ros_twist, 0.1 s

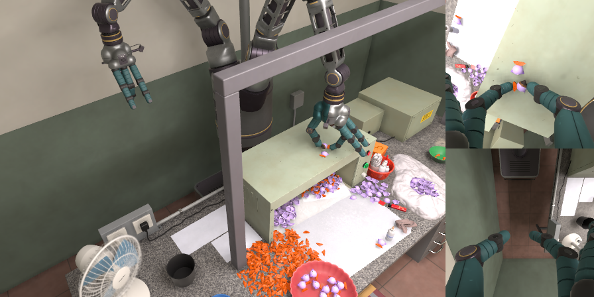R 652 0 566, 0 0 -100, 0 100 0, 49, tips 0 -40 232, 37 164 207, 0 37 234, -37 164 207. L -9 625 311, 0 0 -100, 50 -87 0, 35, tips 0 33 232, 37 -164 207, 0 -30 235, -37 -164 207. Camera 1003 1372 1293, -40 -66 -63, -82 57 -7

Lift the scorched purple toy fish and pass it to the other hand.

right_twist: {linear: {x: 0.000, y: 0.000, z: 0.000}, angular: {x: 0.00, y: 0.00, z: 0.00}}
right_gripper: {position: 0.049}
right_thumb: {thumb_x: 0.000, thumb_y: 0.000, thumb_z: 0.000}
right_index: {index_x: 0.000, index_y: 0.000, index_z: 0.000}
right_middle: {middle_x: 0.000, middle_y: 0.000, middle_z: 0.000}
right_ring: {ring_x: 0.000, ring_y: 0.000, ring_z: 0.000}
left_twist: {linear: {x: 0.000, y: 0.000, z: 0.000}, angular: {x: 0.00, y: 0.00, z: 0.00}}
left_gripper: {position: 0.019}
left_thumb: {thumb_x: 0.000, thumb_y: 0.028, thumb_z: 0.001}
left_index: {index_x: 0.000, index_y: 0.000, index_z: 0.000}
left_middle: {middle_x: 0.000, middle_y: -0.020, middle_z: 0.001}
left_ring: {ring_x: 0.000, ring_y: 0.000, ring_z: 0.000}
